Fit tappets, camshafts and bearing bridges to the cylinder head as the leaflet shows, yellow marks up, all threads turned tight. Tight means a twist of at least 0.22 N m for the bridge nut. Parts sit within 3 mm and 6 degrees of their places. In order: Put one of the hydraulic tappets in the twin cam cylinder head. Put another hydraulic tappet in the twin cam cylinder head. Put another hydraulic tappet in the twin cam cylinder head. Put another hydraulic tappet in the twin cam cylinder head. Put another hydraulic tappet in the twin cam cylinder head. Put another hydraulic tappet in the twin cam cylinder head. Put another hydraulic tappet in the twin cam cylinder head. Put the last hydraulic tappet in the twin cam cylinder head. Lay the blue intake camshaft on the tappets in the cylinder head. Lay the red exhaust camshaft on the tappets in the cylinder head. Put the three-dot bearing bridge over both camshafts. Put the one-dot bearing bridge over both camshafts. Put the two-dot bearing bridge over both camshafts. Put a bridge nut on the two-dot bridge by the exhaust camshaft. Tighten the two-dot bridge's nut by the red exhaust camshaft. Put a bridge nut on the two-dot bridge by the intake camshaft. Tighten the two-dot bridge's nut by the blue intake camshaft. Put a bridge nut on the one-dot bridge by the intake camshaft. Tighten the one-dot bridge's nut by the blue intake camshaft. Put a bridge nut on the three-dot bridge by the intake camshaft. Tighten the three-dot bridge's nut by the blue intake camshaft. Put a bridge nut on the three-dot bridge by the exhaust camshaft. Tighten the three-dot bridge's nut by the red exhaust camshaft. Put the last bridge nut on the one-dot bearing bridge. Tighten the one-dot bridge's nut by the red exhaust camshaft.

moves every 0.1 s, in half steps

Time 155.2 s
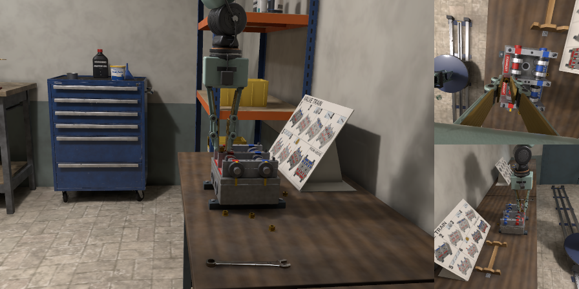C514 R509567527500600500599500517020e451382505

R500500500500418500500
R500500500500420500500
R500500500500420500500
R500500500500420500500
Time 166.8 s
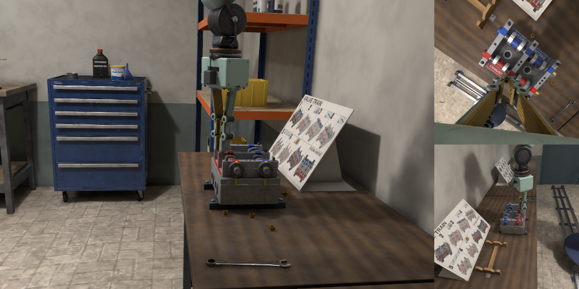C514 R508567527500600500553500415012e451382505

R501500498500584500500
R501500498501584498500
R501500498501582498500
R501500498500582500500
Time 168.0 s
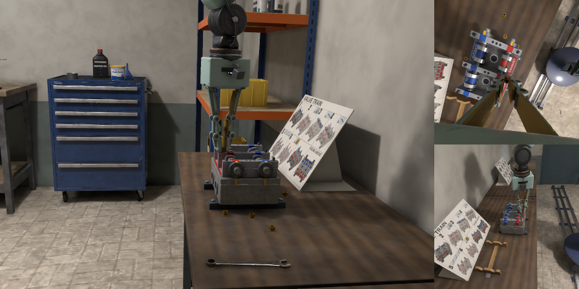C514 R508567527500600500404500473012e451382505

R500500497500584500500
R500500497500584500500
R501500498500584500500
R500500497500584500500
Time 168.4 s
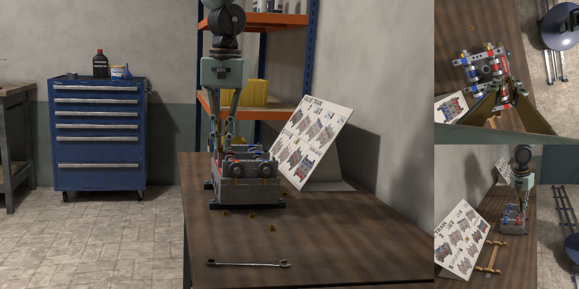C514 R508567527501600500406500535012e451382505

R500500497500584500500
R500500497500584500500
R500500497500570500500
R500500497500538500500
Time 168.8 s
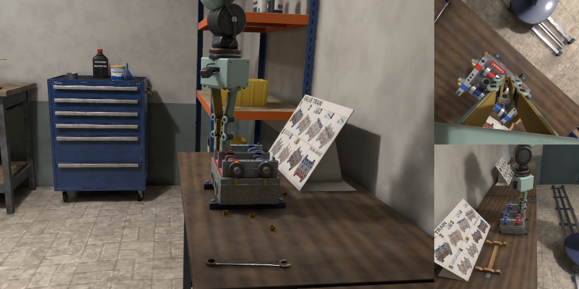C514 R508567527501600500441500581012e451382505

hold
hold
R500500497499500502510
R500500497499500502508
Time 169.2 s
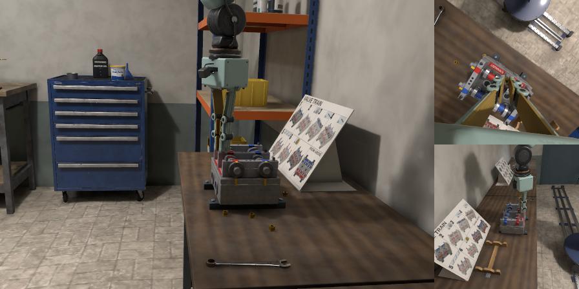C514 R508567527500600500445500584012e451382505

hold
hold
R500502500500496500500
R502500501500472500500
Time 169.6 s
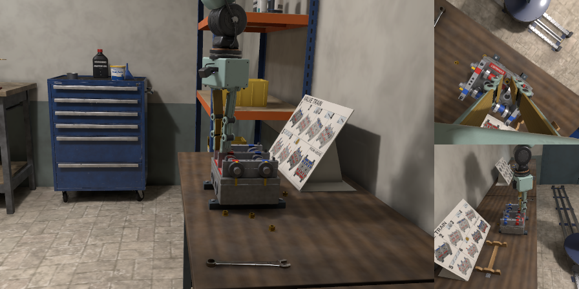C514 R508567527500600500445500583021e451382504

R502500501500440500500
R500500500500420500500
R497500500500416500500
R500500500500416500500
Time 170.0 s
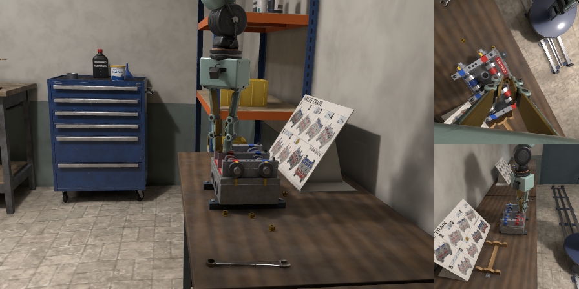C514 R508567527500600500411500545020e451382505

R500500500500416500500
R500500500500416500500
R500500500500418500500
R500500500500418500500
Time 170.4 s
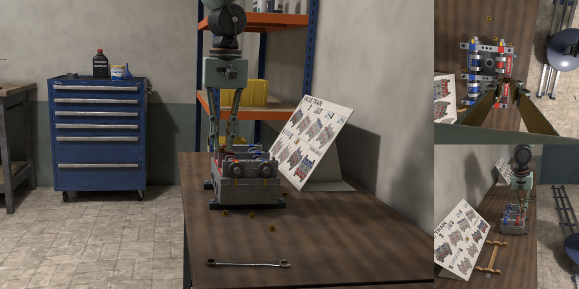C514 R508567527500600500401500485020e451382505

R500500500500416500500
R500500500500416500500
R500500500500416500500
R500500500500418500500
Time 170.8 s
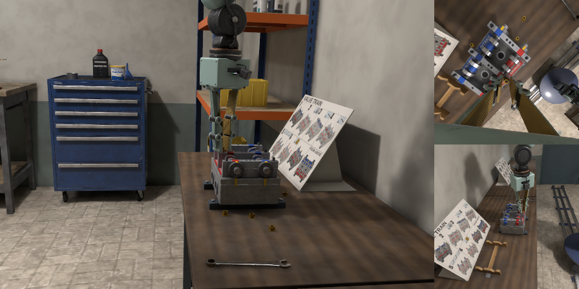C514 R508567527500600500423500436021e451382505

R500500500500418500500
R500500500500416500500
R500500500500416500500
R500500500500416500500
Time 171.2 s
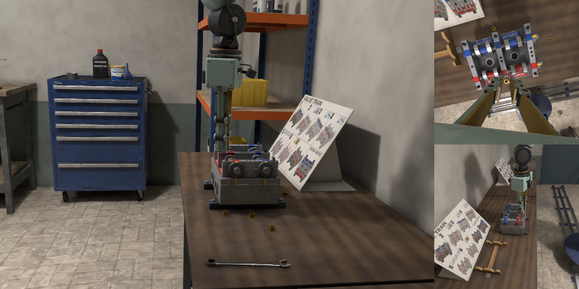C514 R508567527500600500482500402020e451382505

R500500500500416500500
R500500500500416500500
R500500500500418500500
R500500500498418499500
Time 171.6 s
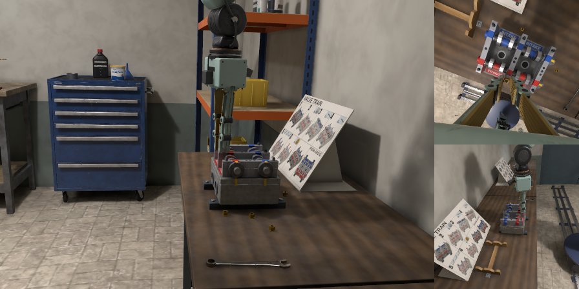C514 R508567527500600500536500407020e451382504

R500500500498416499500
R500500500500416500500
R501500498500416500500
R500500500500416500500
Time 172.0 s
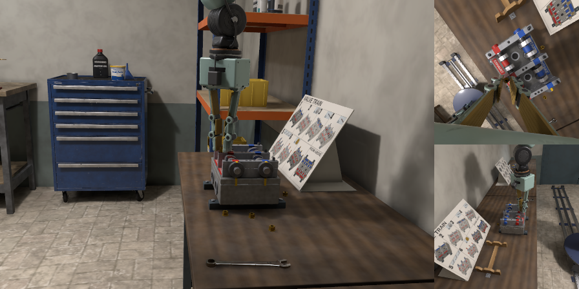C514 R509568527500600500587500451020e451382505

R499500502500418500500
R500500500500418500500
R500500500500416500500
R500500500500416500500
